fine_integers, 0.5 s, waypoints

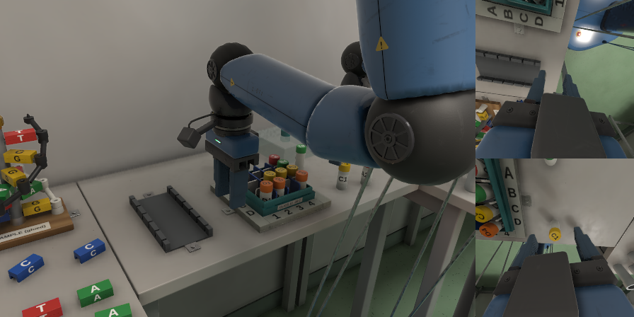R 322 -147 91, 0 0 -100, 26 -97 0, 75. L 268 211 113, 0 0 -100, -100 0 0, 38. Base. Camera -217 525 452, 75 -51 -42, -55 -84 3
32220,-14708,9103,31148,4089,-33,7467,26820,21078,11325,-22206,22204,-42,3762,0,0,0

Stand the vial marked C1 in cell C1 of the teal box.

32202,-14610,7112,31143,4079,-34,3467,26822,21084,11323,-22199,22194,-61,3762,-13,-1,1
